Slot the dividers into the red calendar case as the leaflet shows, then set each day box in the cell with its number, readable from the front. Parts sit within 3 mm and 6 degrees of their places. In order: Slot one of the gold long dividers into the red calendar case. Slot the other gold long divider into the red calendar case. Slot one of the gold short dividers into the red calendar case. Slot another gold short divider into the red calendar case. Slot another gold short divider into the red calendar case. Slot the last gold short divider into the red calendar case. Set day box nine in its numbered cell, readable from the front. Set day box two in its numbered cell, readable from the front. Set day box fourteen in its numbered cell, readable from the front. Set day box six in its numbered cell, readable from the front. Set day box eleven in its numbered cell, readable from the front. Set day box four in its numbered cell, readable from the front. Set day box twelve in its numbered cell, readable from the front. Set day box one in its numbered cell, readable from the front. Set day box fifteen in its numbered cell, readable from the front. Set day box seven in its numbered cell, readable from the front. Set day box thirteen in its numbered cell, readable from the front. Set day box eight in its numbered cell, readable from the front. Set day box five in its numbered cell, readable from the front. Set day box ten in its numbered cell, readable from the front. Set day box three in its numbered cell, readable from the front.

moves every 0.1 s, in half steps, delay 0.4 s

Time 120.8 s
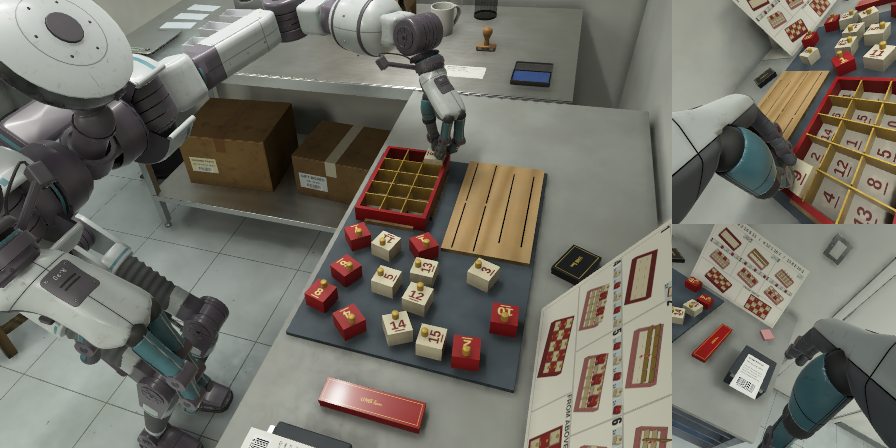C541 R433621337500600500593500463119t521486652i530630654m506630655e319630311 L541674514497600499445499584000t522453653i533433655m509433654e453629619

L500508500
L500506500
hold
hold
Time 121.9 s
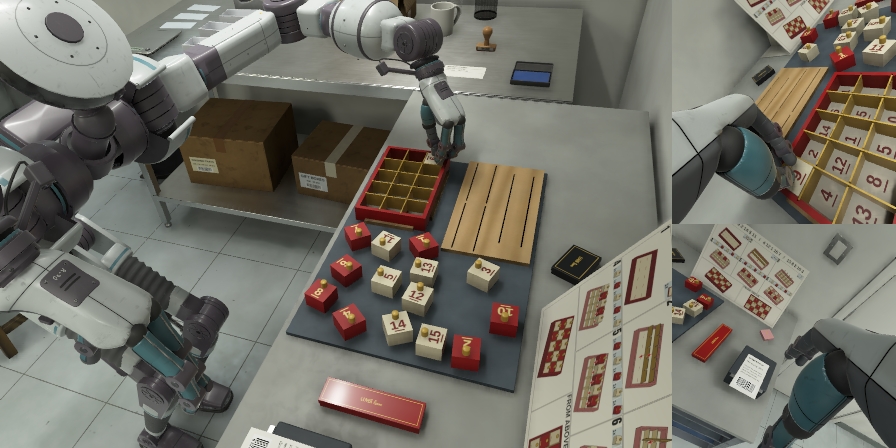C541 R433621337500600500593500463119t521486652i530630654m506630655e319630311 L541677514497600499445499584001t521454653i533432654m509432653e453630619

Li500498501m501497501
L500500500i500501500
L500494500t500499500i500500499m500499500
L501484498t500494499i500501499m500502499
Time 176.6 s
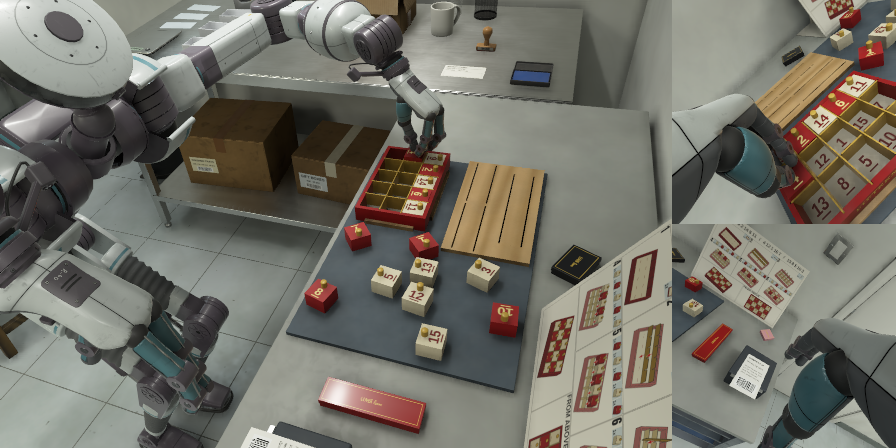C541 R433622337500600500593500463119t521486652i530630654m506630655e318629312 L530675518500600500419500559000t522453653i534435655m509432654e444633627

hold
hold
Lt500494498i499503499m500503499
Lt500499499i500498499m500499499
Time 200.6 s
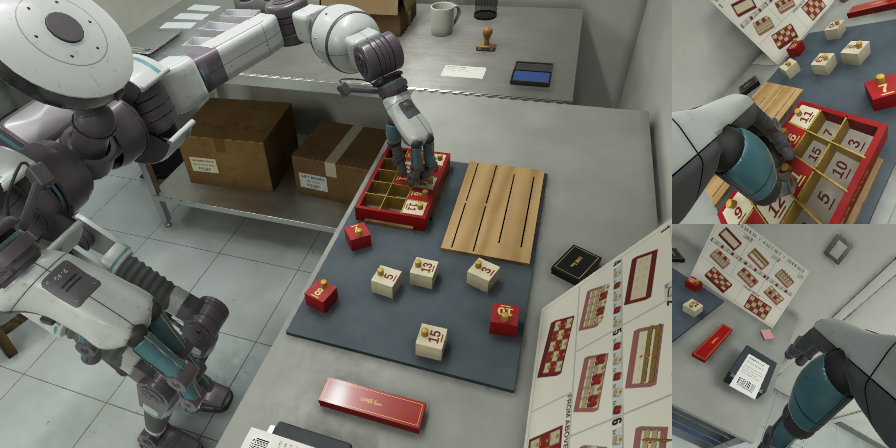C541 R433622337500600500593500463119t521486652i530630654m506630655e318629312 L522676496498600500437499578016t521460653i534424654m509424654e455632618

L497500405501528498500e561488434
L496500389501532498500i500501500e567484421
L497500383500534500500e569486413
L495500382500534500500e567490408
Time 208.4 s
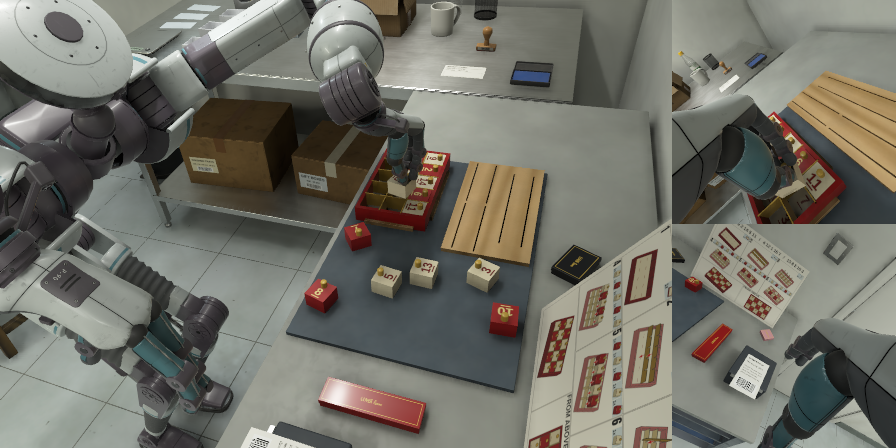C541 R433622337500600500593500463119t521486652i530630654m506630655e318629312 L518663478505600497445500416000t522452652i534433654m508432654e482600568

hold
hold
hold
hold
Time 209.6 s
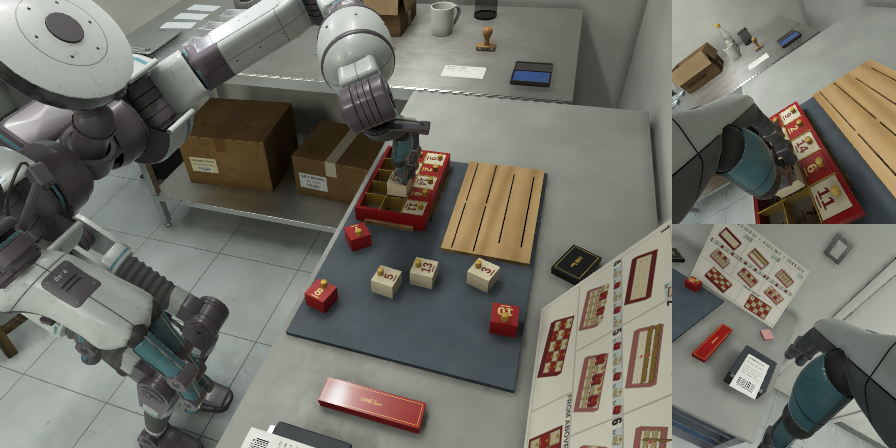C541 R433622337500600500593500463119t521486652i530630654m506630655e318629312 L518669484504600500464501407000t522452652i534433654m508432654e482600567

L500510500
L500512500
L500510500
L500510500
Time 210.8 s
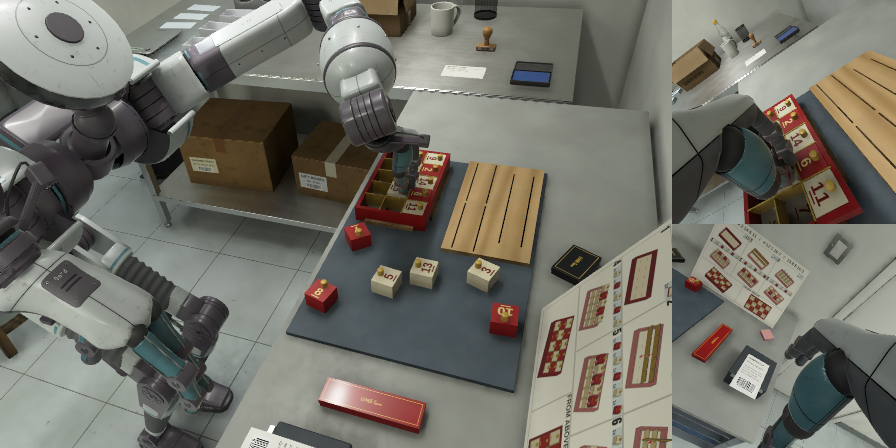C541 R433622337500600500593500463119t521486652i530630654m506630655e318629312 L518675484504600500464501407000t522452652i534433654m508432654e484603567

hold
Lt500495499i499502499m500502499
Lt501500500i500498500m500498500
Lt500505501i500493501m501494501
Lt500507501i500493501m501493501
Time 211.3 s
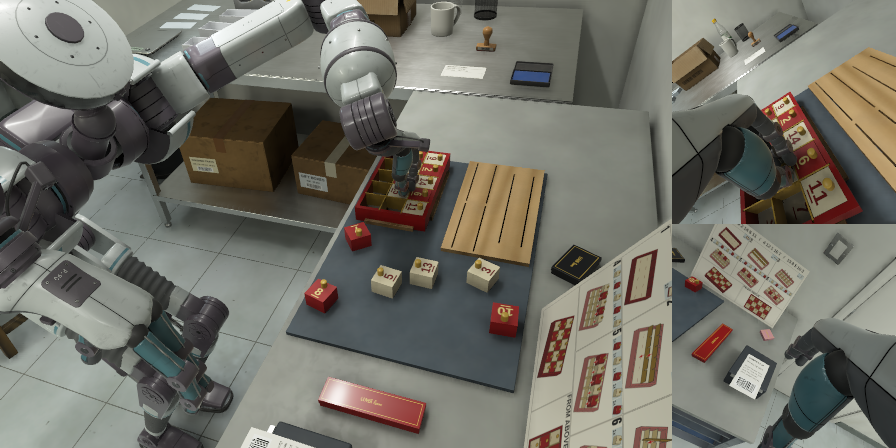C541 R433622337500600500593500463119t521486652i530630654m506630655e318629312 L518677484504600500464501407000t522452652i534433654m508432654e484604567

Lt499507501i500493501
Li500497500m500496500
Lt500502500
hold
L500496500m500501500
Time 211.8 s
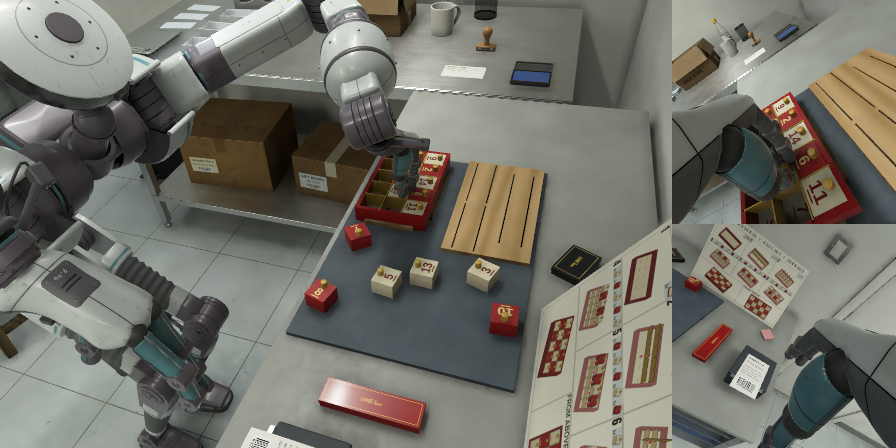C541 R433622337500600500593500463119t521486652i530630654m506630655e318629312 L518677484504600500464501407010t522457653i534426655m509426654e484604567

L500488500e496486500
L498476499500504500500
L497462496500512500500
L493464492500526500500
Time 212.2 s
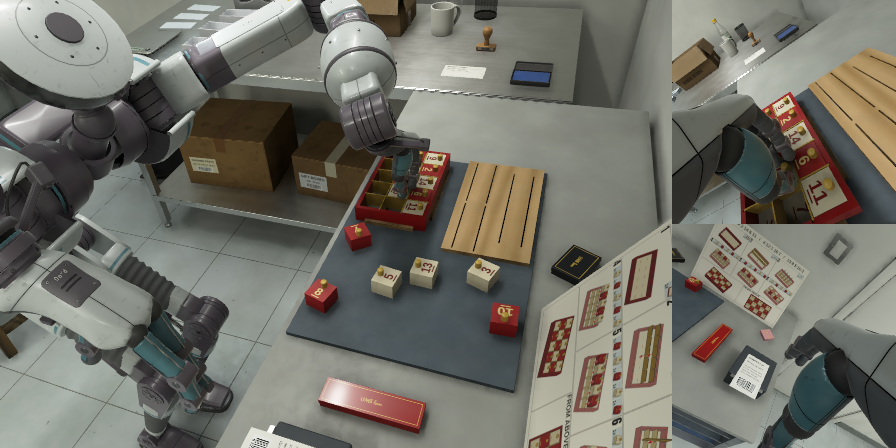C541 R433622337500600500593500463119t521486652i530630654m506630655e318629312 L518677484504600500464501407015t521460653i534424655m509423654e484604567

L487478485500542500500
L483494481502554501500e488494525
L482500478500564500500e483496534
L480500477500568500500e482500542
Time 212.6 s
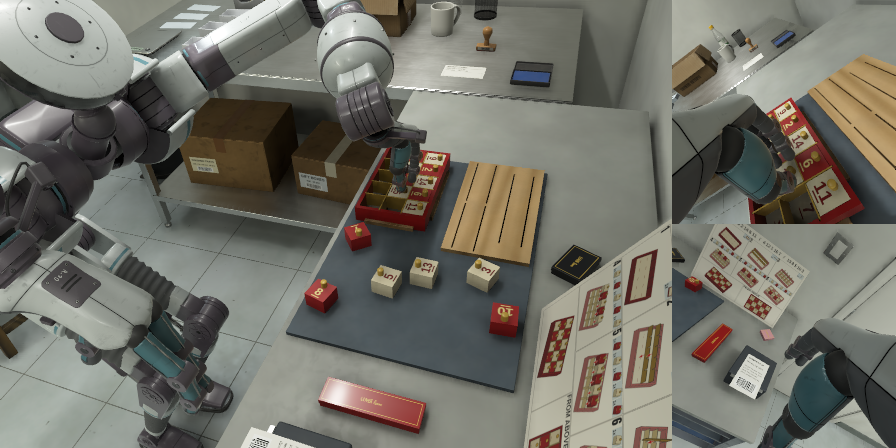C541 R433622337500600500593500463119t521486652i530630654m506630655e318629312 L518671483504600500458501409014t521460653i534424655m509425654e483601568

L479500479500568500500e482508547
L480500477499568502500
L480500477497570501500e485542555
L480500477497570501500e486552557
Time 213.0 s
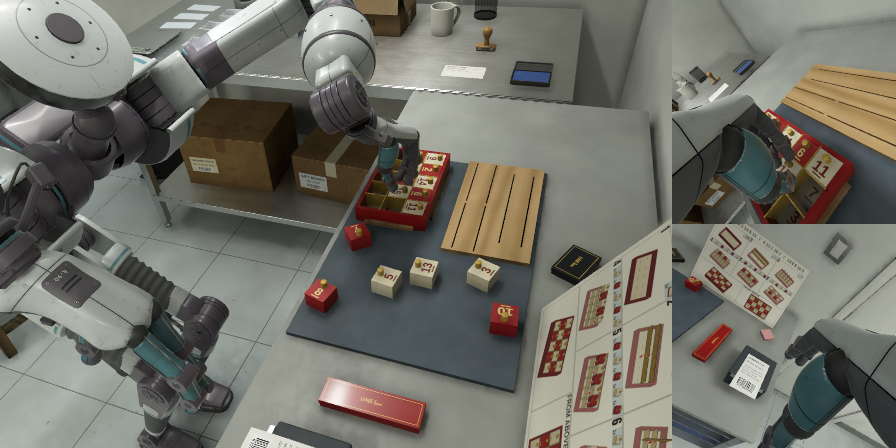C541 R433622337500600500593500463119t521486652i530630654m506630655e318629312 L515670479503600500426502433015t521460653i534424655m509425654e480600572

L480502477497568501500e488564557
L480500477497568501500e484552552
L480502477499568502500
L480500477499570502500
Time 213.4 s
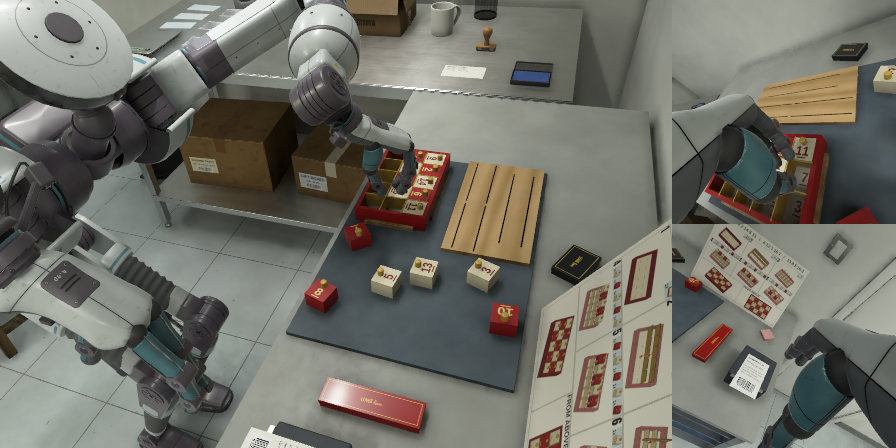C541 R433622337500600500593500463119t521486652i530630654m506630655e318629312 L510669474502600500403502477015t521460653i534424655m509425654e477604582

L480500477497570501500
L482500478497568501500e481522535
L480500477498568504500e486514524
L481500475498568504500e492516516
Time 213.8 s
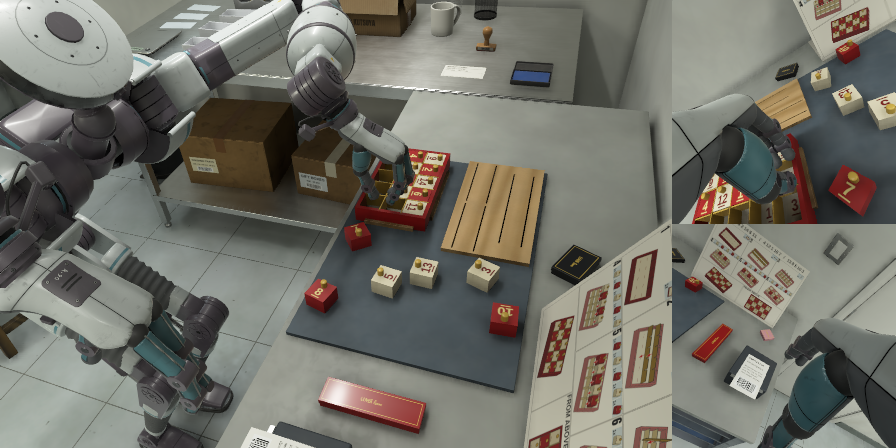C541 R433622337500600500593500463119t521486652i530630654m506630655e318629312 L506670469501600501404501527015t521460653i534424655m509425654e474613592

L481500475499568502500e498516508
L483502476499568502500e504516500
L481500475498570504500e510512489
Re500500500 L481504475498568504500e516514481
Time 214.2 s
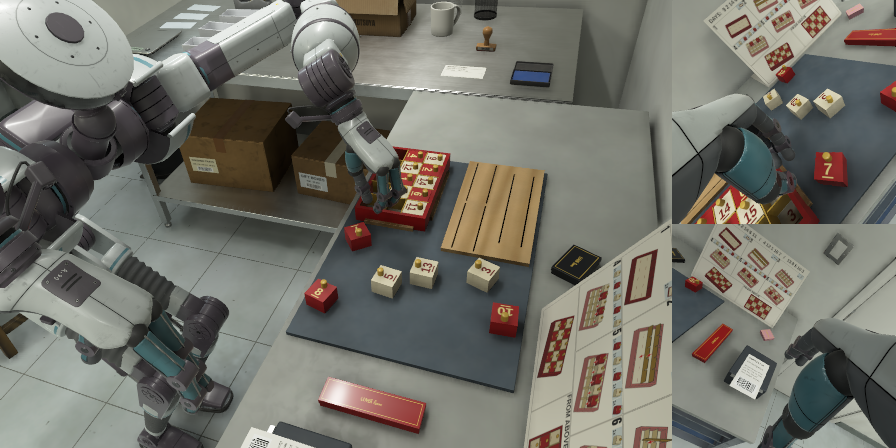C541 R433622337500600500593500463119t521486652i530630654m506630655e318629312 L501670464501600501428500570015t521460653i534424655m509425654e471617597

L483512476498568504500e523520471
L484512477498562504500
L485512481501552503500
L489508486501538503500
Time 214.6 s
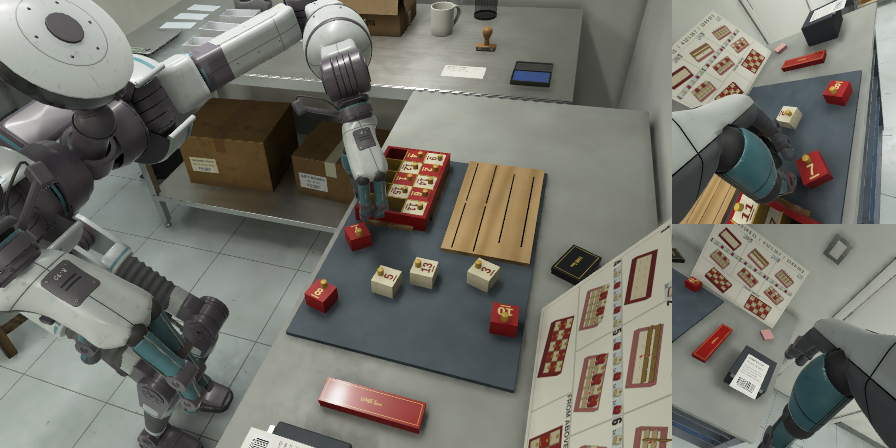C541 R433622337500600500593500463119t521486652i530630654m506630655e318629312 L497670459501600502471499596015t521460653i534424655m509425654e472620597

L494502490499522502500
hold
hold
hold
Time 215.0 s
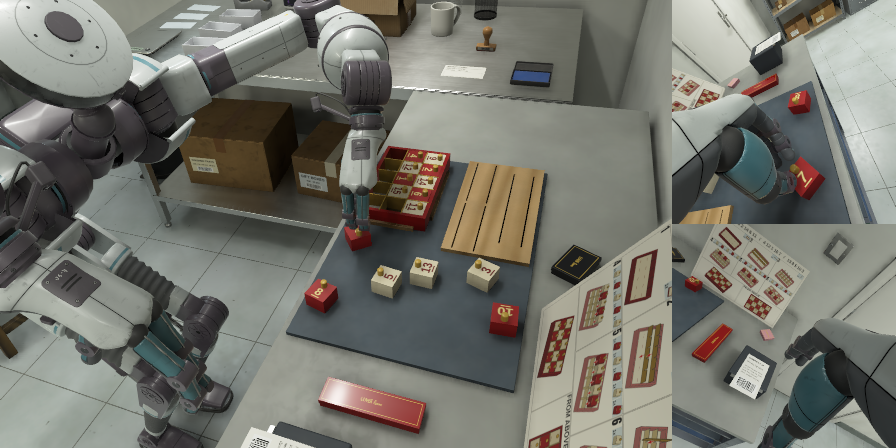C541 R433622337500600500593500463119t521486652i530630654m506630655e318629312 L494672455501600502515498599015t521460653i534424655m509425654e478624590

hold
hold
L500508500500502500500
L500514500
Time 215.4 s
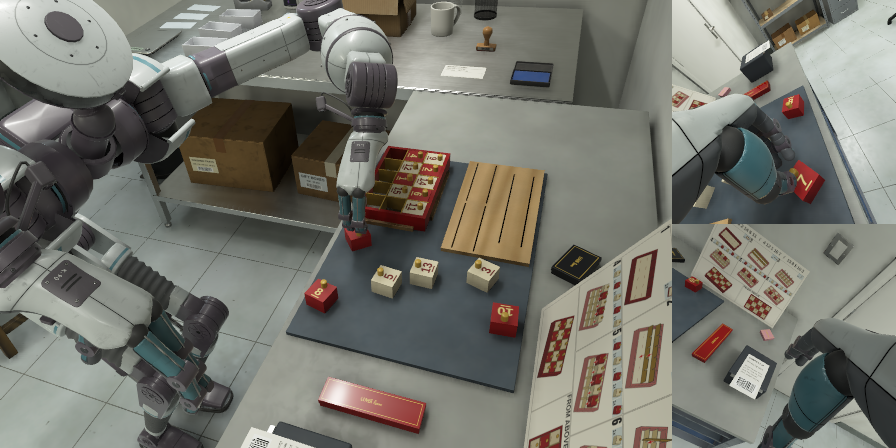C541 R433622337500600500593500463119t521486652i530630654m506630655e318629312 L493672454501600501518499598015t521460653i534424655m509425654e478625589

L500522500
L500524500
L500522500e500500500
L500514500
hold
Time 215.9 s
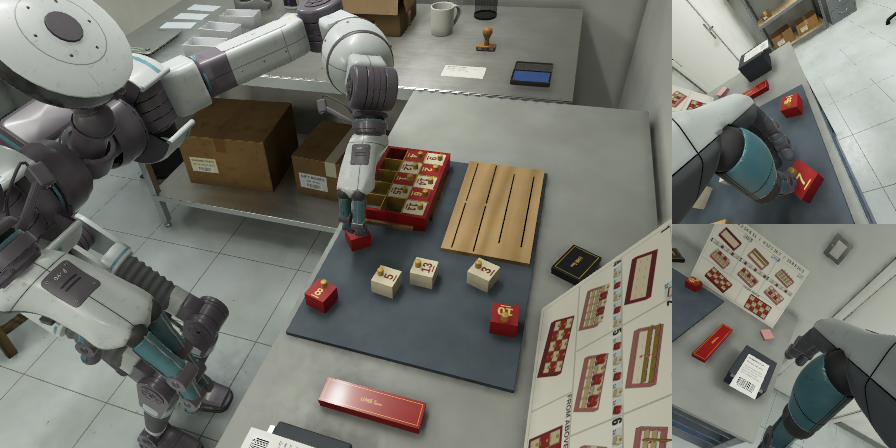C541 R433622337500600500593500463119t521486652i530630654m506630655e318629312 L493674454500600501519499598015t521460653i534424655m509425654e479626589

L500502500
Lt500499500i500502500m500501500
Lt500495500i500505500m500505500
hold
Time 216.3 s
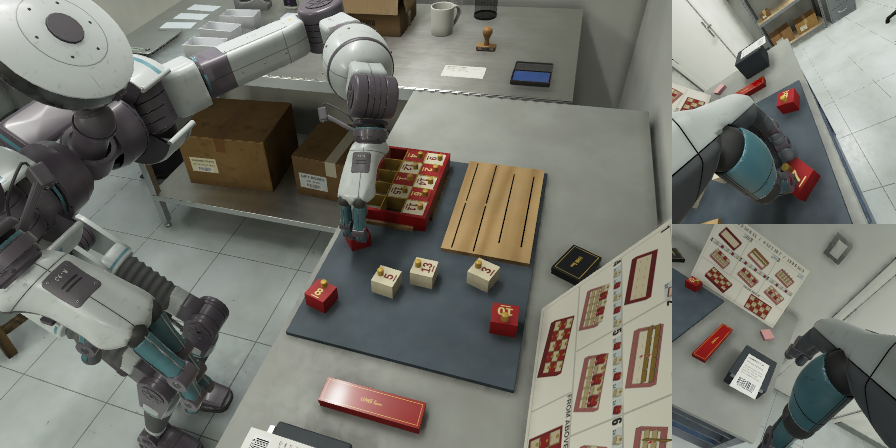C541 R433622337500600500593500463119t521486652i530630654m506630655e318629312 L493678454500600501519499598014t521460653i534425655m509425654e479626589

Lt500496500i500506500m500505500
Lt500496500i500506500m500505500
Lt500501500i500506500m500505500
Lt500499500i500502500m499500500
L500502500502500501500t500495499i499502499m500500499
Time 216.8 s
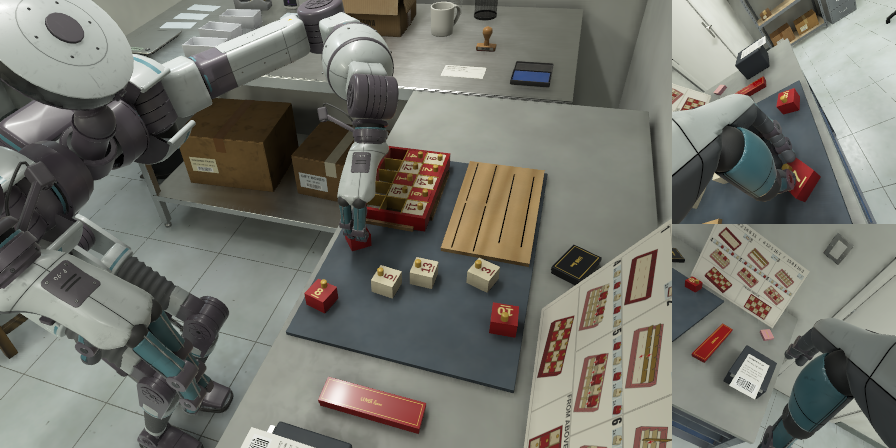C541 R433622337500600500593500463119t521486652i530630654m506630655e318629312 L493678454500600501519499598007t522456653i534428655m509429654e479626589

Lt501491497i499503498m500502498
Lt501491497
Lt501491497i499505498m500504498
Lt501492498m499504499
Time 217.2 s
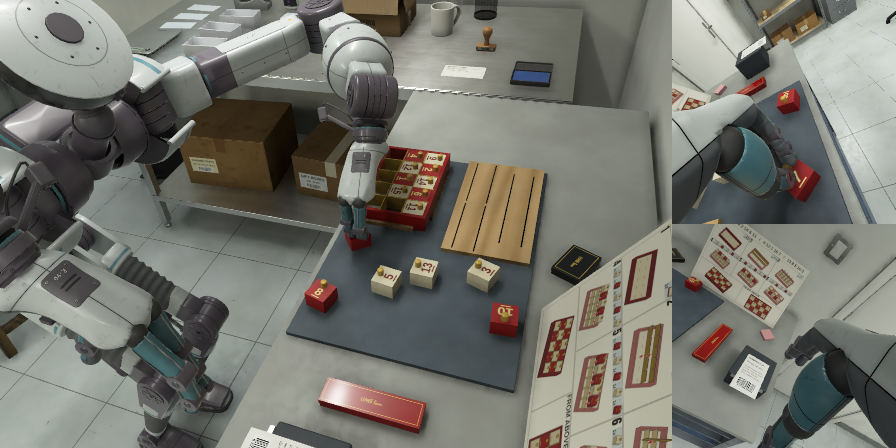C541 R433622337500600500593500463119t521486652i530630654m506630655e318629312 L493678454500600501519499598002t522456654i534433655m509433655e479626589

hold
Li499504499
hold
hold
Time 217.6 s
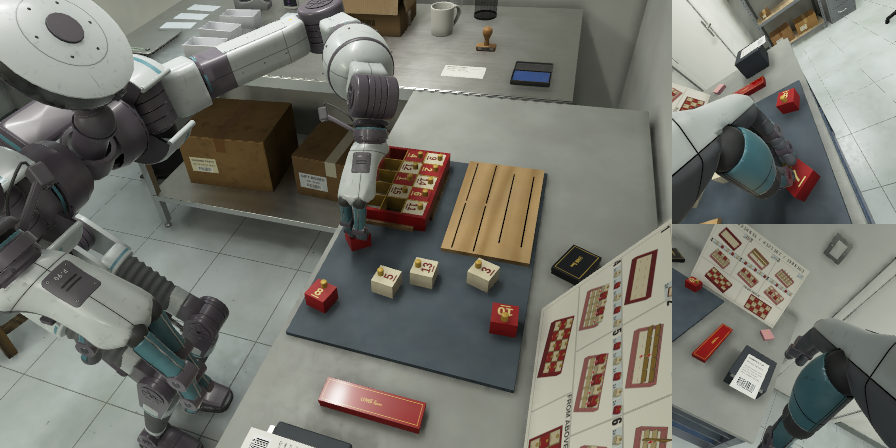C541 R433622337500600500593500463119t521486652i530630654m506630655e318629312 L493678454500600502519498598000t522453653i534433655m509432654e479626589

L500496500
L500486500
L500466500
L502448501500498500500
L507440508500492500500
L514444513500482500500e487472514
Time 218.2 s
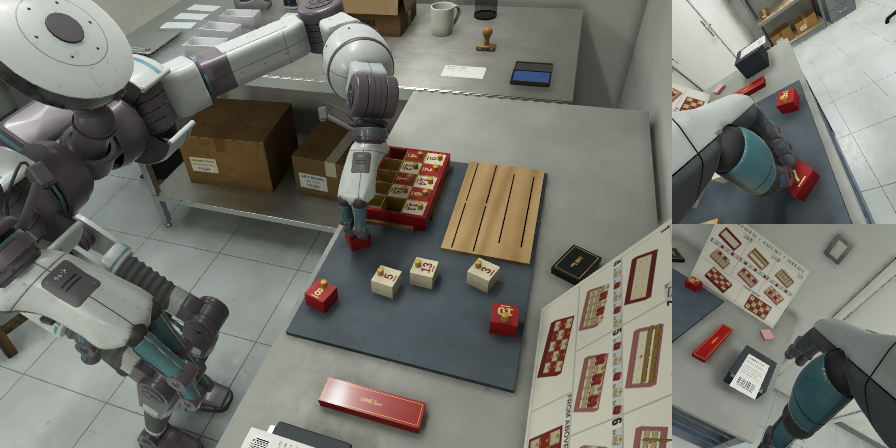C541 R433622337500600500593500463119t521486652i530630654m506630655e318629312 L493678454500600502519498598000t521453653i534433655m508434654e479626589

L525464526500468500500e477474529
L538482536500454500500
L546496547499444502500
L551500551500438500500
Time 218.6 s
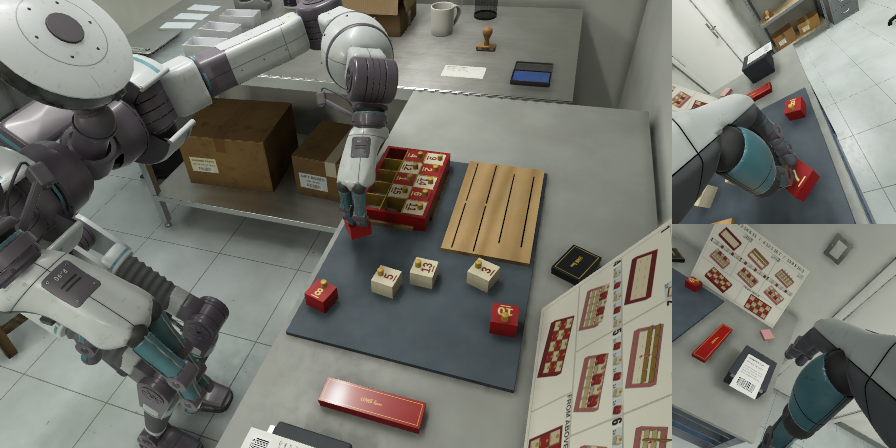C541 R433622337500600500593500463119t521486652i530630654m506630655e318629312 L494668455500600502517498599000t522453653i534433655m508434654e478624589

L553500552500436500500e466492543
L550502548499438497500e469490536
L543510541499446497500
L534520532501458498500
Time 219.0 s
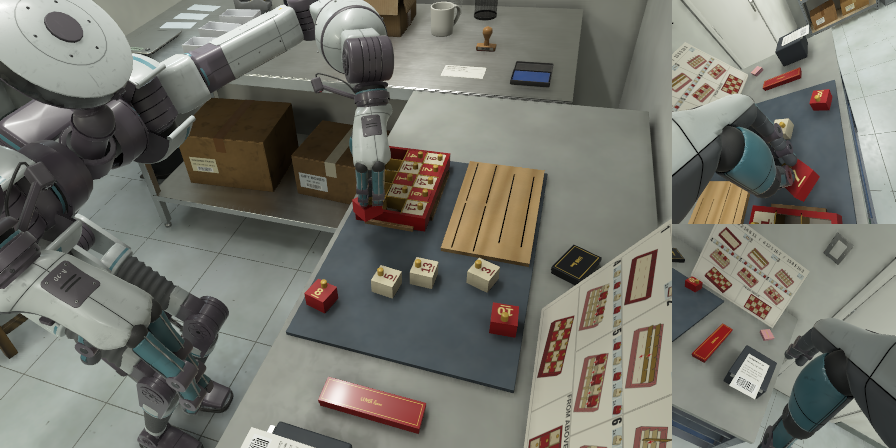C541 R433622337500600500593500463119t521486652i530630654m506630655e318629312 L501663462499600501486498599000t522453653i534433655m508434654e473620596

L521522521501474498500
L511518510501488498500
L503508504
L500502500
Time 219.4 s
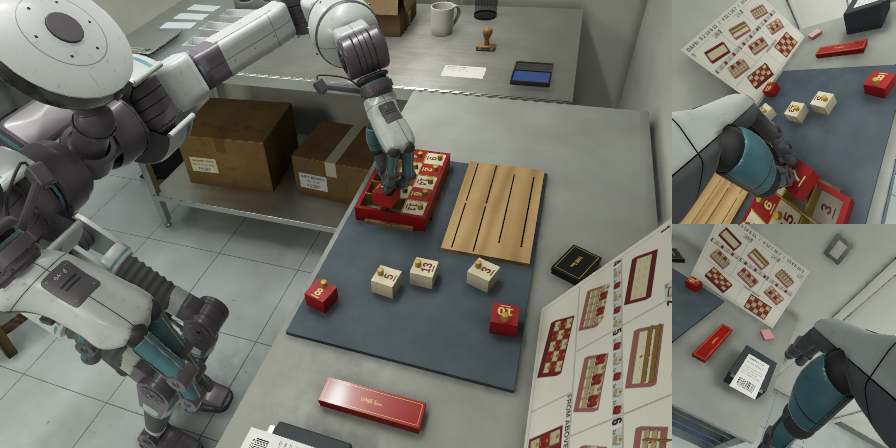C541 R433622337500600500593500463119t521486652i530630654m506630655e318629312 L511664472498600500445499584000t522453653i534433655m508434654e467619604

hold
hold
hold
L499504502499498502500
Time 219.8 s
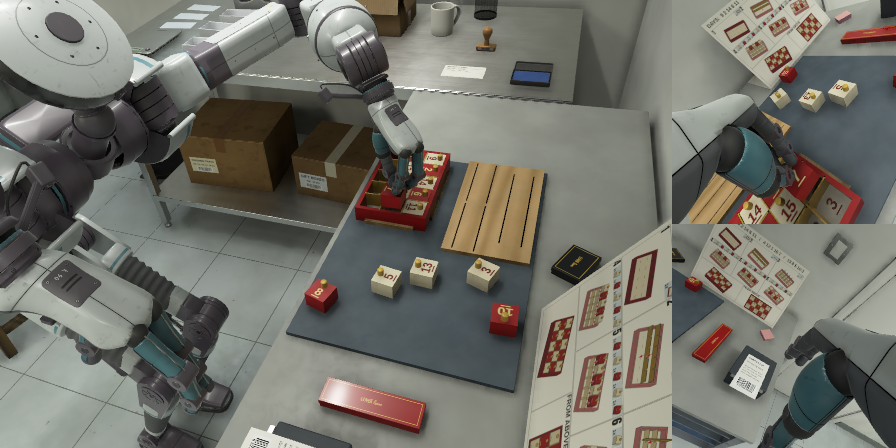C541 R433622337500600500593500463119t521486652i530630654m506630655e318629312 L514668475499600500435499576000t522453653i534433655m508434654e466621605

L499506502
L499508502497498501500
L500510500
L500510500500500500500
L500510500
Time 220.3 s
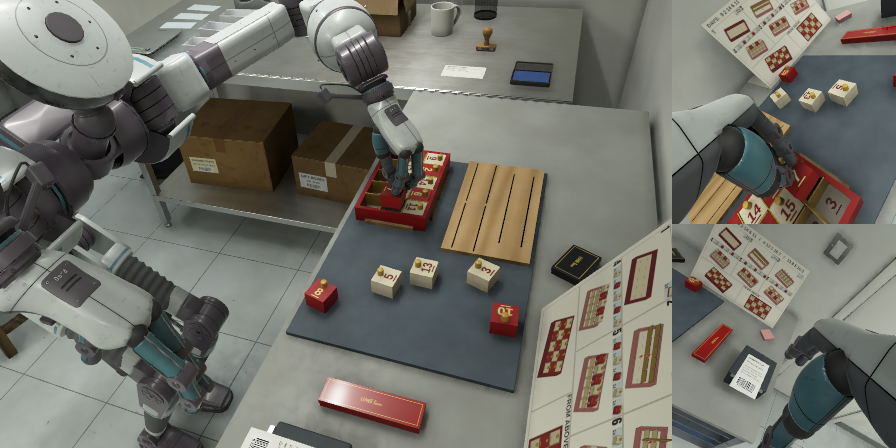C541 R433622337500600500593500463119t521486652i530630654m506630655e318629312 L514668475498600500435499576000t522453653i534433655m508434654e466621605

L500510500
L500512500
L500510500
L500510500
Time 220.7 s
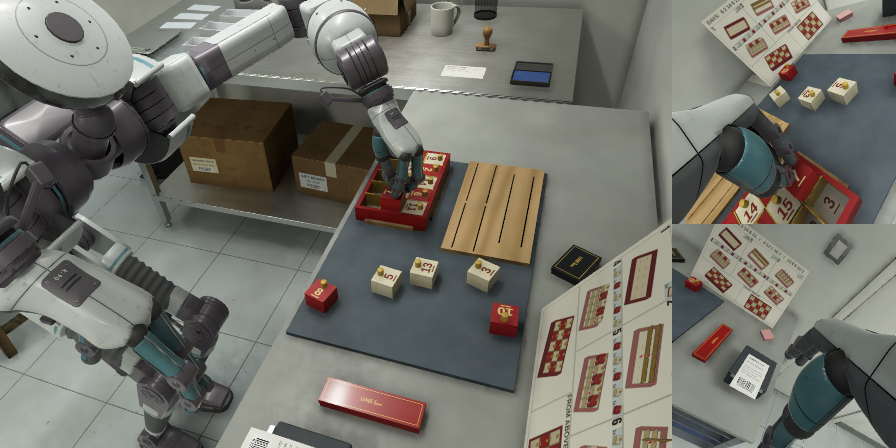C541 R433622337500600500593500463119t521486652i530630654m506630655e318629312 L514670475498600499435500576000t522453653i534433655m508434654e466622606

L500510500
L500510500
L500510500
L500510500
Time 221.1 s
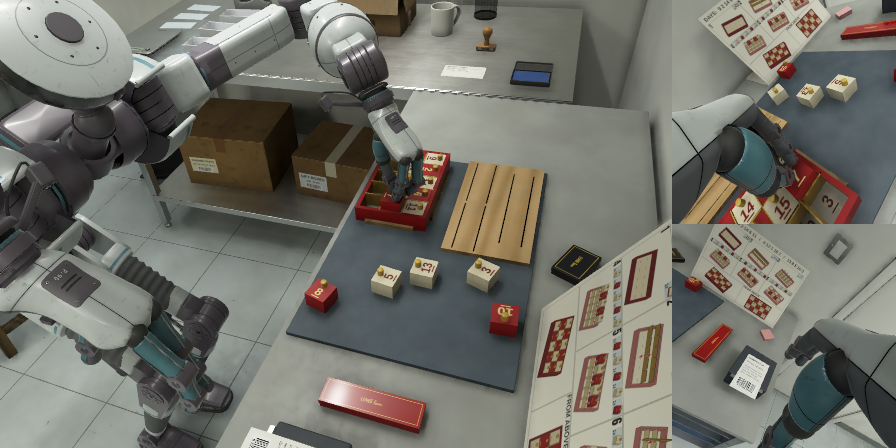C541 R433622337500600500593500463119t521486652i530630654m506630655e318629312 L514672475498600499435500576000t522453653i534433655m508434654e466623606

L500510500
L500510500
L500512500
L500510500
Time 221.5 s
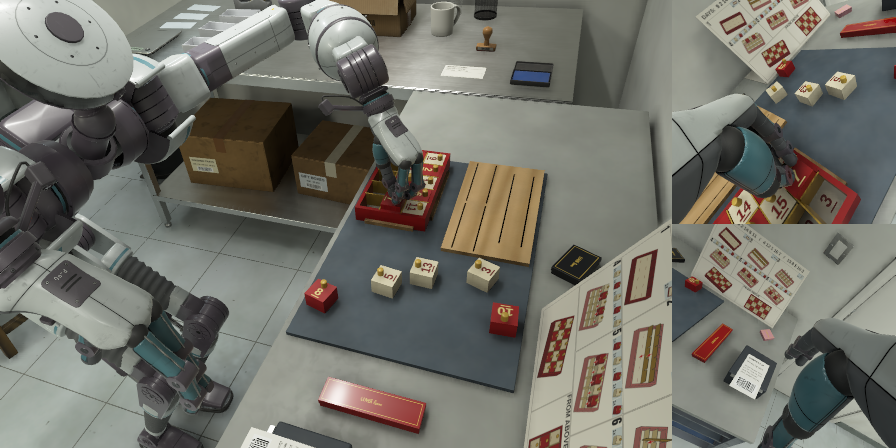C541 R433622337500600500593500463119t521486652i530630654m506630655e318629312 L514674475498600499435500576000t522453653i534433655m508434654e466623606

L500506500
hold
hold
hold
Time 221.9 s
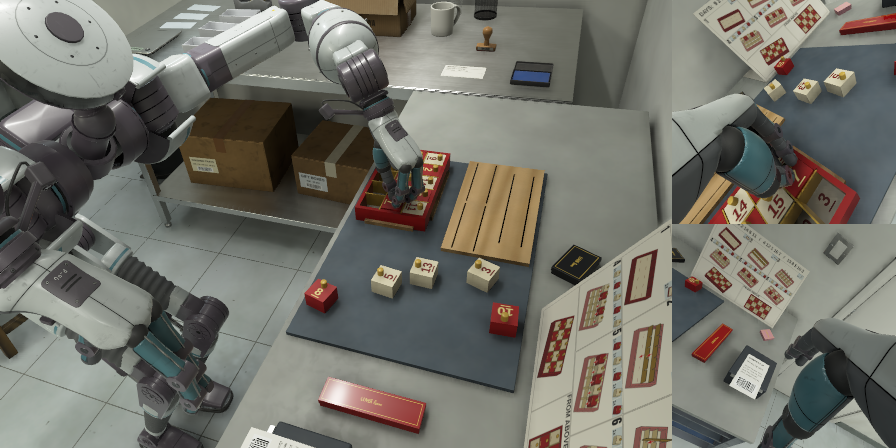C541 R433622337500600500593500463119t521486652i530630654m506630655e318629312 L514677475498600499435499576000t522453653i534433655m508434654e466624606

Lt501494498i499503498m500501499
Lt500499499i500499499m501497500
Lt500505500i500493500m501493500
Lt500507500i500493500m500492500
Lt500507501i500493500m500493501
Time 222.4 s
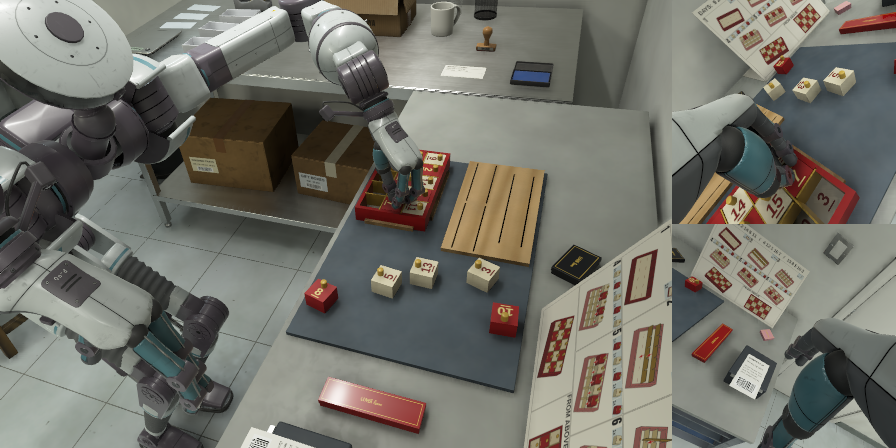C541 R433622337500600500593500463119t521486652i530630654m506630655e318629312 L514677475498600499435500576000t522453653i534433655m508434654e466625606

Lt500503501i500497500
L500496500m500499500e498490499
L500486500
L501474494500504500500
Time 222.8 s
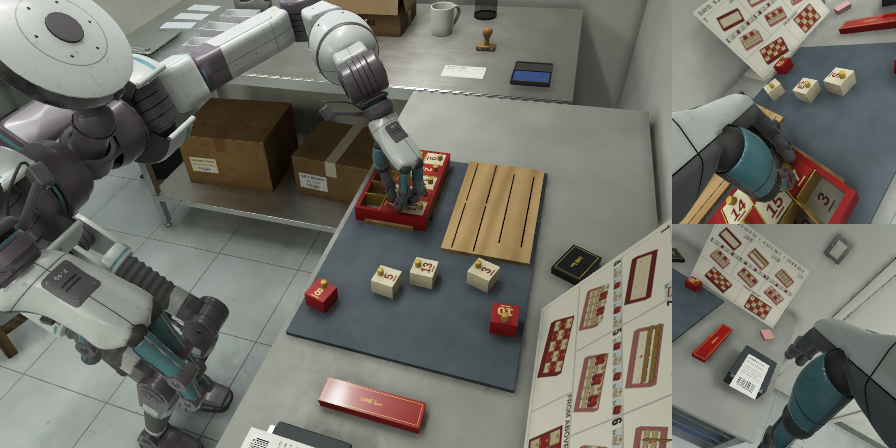C541 R433622337500600500593500463119t521486652i530630654m506630655e318629312 L514677475498600499435500576011t521458653i534427654m509426654e466625606

L502464483500510500500
L505468462500522500500
L507482435500540500500
L512496410502554501500e556488420
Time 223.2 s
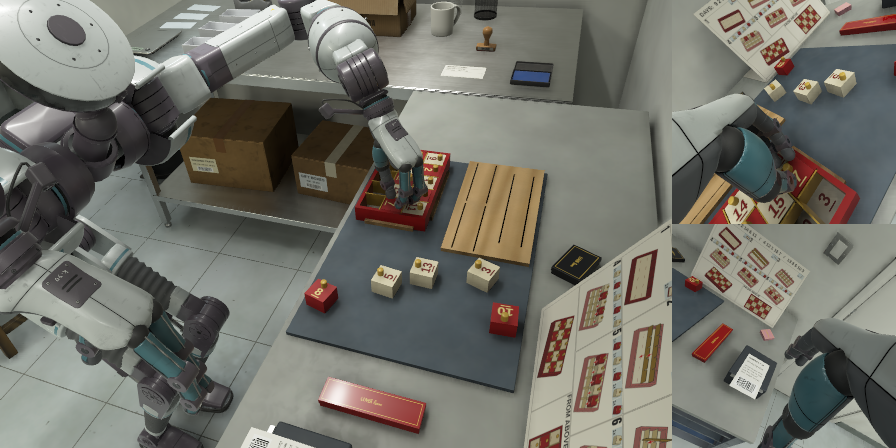C541 R433622337500600500593500463119t521486652i530630654m506630655e319630312 L514675475498600499435500576014t521460654i534425654m509424654e466623606

Re493494501 L515502394501562498500
L517502386501566498500
L514502387500568500500
L512510397500562500500
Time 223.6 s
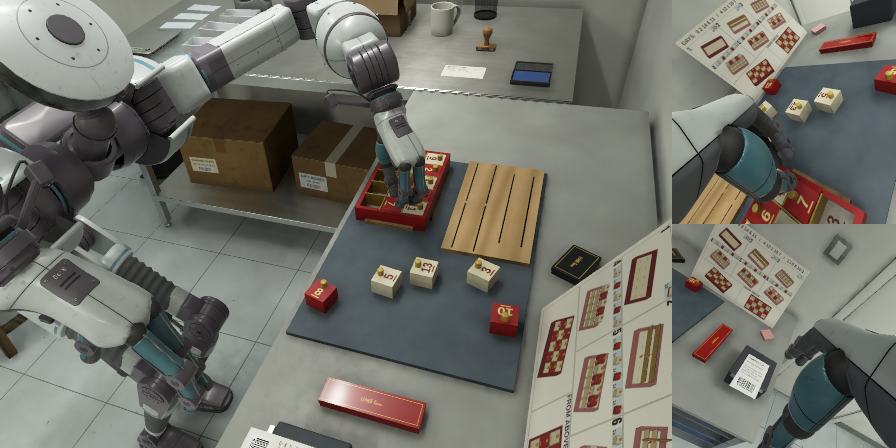C541 R432622338500600500593500463119t521486652i530630654m506630655e319629312 L515670465498600500453499588014t521459654i534425654m509424654e470621600

L511514412498554499500
L508514437498538499500
L504508464498522499500
L502500487
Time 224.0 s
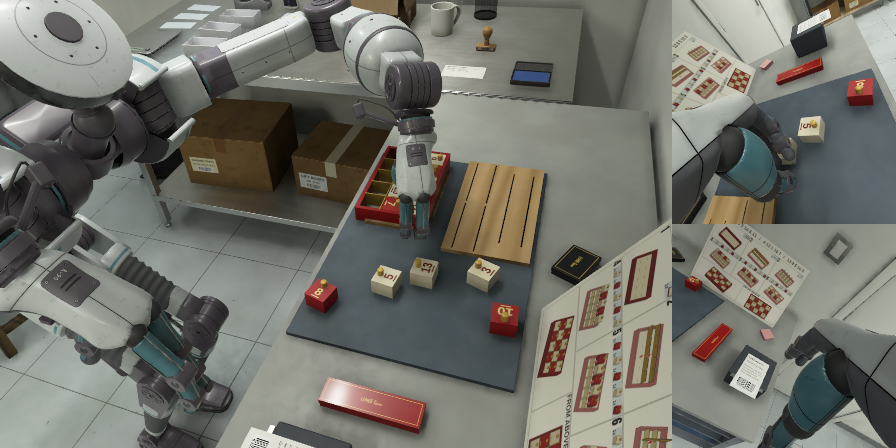C541 R432622337500600500593500463119t521486652i530630654m506630655e318628312 L518670442499600502499498600014t521459654i534425654m509424654e484621577

L501500498501502498500
L500500500
L500500500500500500500
L500500500
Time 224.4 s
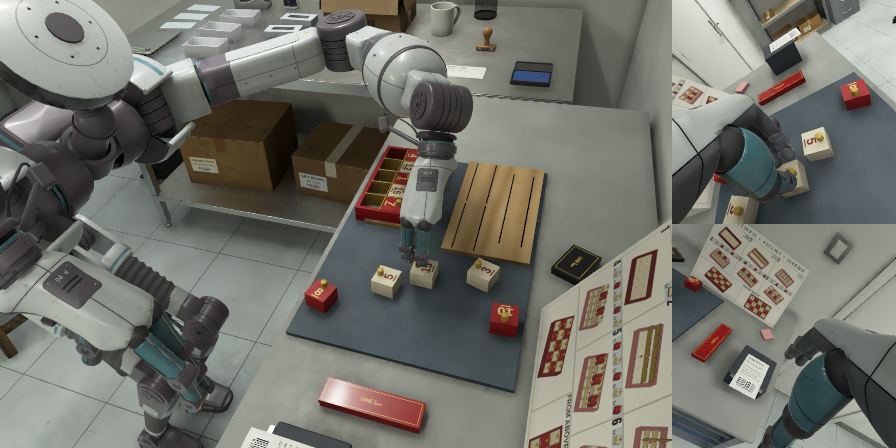C541 R433622337500600500593500463119t521486652i530630654m506630655e318629312 L519672430499600501523499597014t521459654i534425654m509424654e491626560

L500504500
L500510500
L500516500e501500498
L500522500
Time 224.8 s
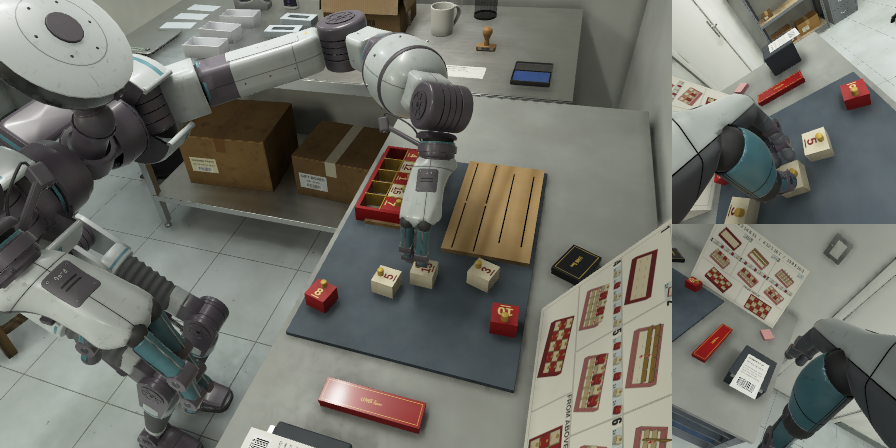C541 R433622337500600500593500463119t521486652i530630654m506630655e318629312 L520672430500600502523498597014t521459654i534425654m509424654e491626559

L500522500
L500518500
L500510500
hold
